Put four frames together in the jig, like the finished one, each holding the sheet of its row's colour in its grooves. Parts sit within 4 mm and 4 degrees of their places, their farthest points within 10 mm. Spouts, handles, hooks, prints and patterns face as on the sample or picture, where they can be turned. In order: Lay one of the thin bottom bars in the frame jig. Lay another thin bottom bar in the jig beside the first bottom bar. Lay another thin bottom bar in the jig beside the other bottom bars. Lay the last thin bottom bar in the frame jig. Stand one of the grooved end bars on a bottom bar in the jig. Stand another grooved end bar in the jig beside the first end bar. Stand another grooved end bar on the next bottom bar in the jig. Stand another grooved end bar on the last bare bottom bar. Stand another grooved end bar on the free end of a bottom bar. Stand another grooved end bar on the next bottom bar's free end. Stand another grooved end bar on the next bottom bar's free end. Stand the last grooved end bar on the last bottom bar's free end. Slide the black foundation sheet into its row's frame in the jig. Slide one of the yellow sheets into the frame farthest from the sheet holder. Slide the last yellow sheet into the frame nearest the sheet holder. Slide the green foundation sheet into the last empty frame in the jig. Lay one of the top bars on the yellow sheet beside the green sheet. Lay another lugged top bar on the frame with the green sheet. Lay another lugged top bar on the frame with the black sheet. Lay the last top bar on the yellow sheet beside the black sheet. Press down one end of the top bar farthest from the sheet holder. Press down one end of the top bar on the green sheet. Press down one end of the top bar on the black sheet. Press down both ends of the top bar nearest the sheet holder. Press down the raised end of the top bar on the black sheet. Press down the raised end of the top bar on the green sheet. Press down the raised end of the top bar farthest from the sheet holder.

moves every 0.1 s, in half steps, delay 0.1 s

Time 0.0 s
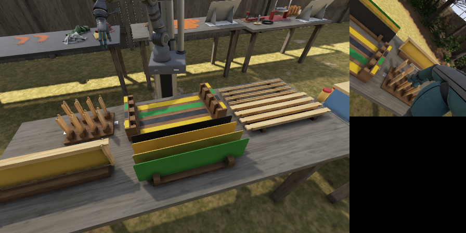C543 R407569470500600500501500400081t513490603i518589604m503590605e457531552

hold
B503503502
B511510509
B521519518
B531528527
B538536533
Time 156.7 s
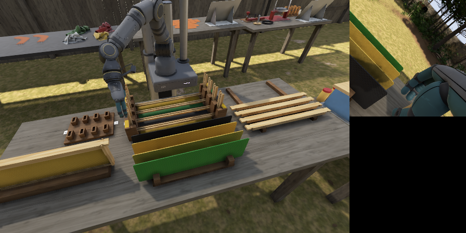C543 R447596364503599488524488404025t513521605i518558605m504558605e472531460

R500442500e500442500
R500444500e500442500
R500450500e498444498
R500464498e499454496
hold
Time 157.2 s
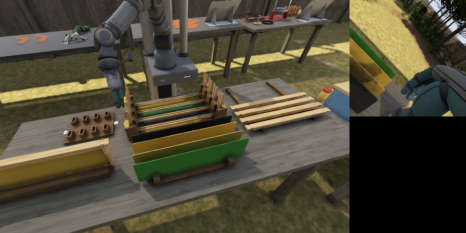C543 R447585364503599488524488404025t513521605i518558605m504558605e472520460

hold
R500498500
hold
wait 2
B501503500
B503513500
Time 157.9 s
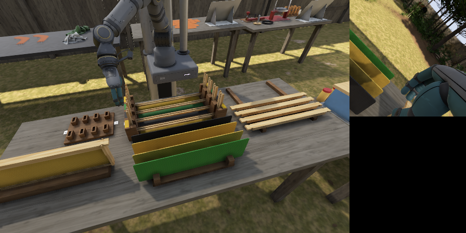C543 R447584364503599488524488404025t513521605i518558605m504558605e471516459

B507526500
B510539501
B513550501
B515557501
B517561500
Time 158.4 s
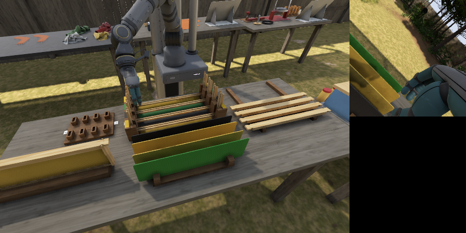C543 R465584364503599488524488404025t513521605i518558605m504558605e487516459

B516562500
B515559501
B514552501
B512543501
B508531500
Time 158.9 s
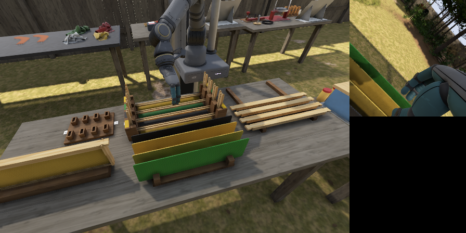C543 R497584363503599488524488404025t513521605i518558605m504558605e519516459

B504517500
hold
hold
hold
hold
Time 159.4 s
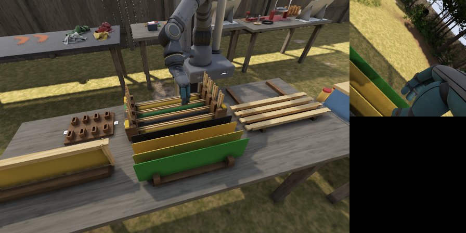C543 R503584363503599488524488404025t513521605i518558605m504558605e528517459

hold
hold
hold
R500518500
R500538500
R502572500
